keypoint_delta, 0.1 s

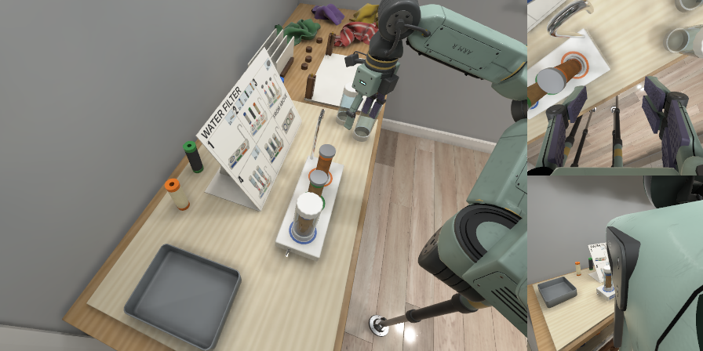R 244 454 519, 0 100 1, 81 -1 59, 72. Base. Camera 685, -2 81 59, 100 2 0

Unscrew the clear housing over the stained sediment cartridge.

R470497455490499512507501483 B500500500
